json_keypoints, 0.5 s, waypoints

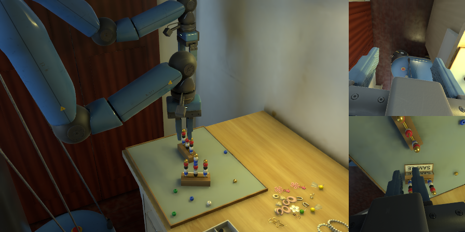R 463 -189 132, 1 0 -100, 95 -30 1, 20. L 645 204 196, 0 0 -100, 0 -100 0, 94. Base. Camera 141 -957 695, 30 80 -51, 93 -37 -3
{"right": {"points": [461.7, -189.6, 251.7, 443.7, -183.5, 131.5, 481.5, -195.2, 131.8]}, "left": {"points": [645.4, 204.0, 316.4, 645.3, 146.9, 196.5, 645.2, 260.9, 196.4]}, "base": [0.0, 0.0, 0.000]}

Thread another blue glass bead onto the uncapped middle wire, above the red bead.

{"right": {"points": [415.0, -289.5, 229.8, 396.6, -283.8, 109.8, 434.4, -295.4, 109.9]}, "left": {"points": [645.3, 203.8, 316.5, 645.2, 146.8, 196.5, 645.2, 260.8, 196.5]}, "base": [-0.1, 0.0, 0.000]}
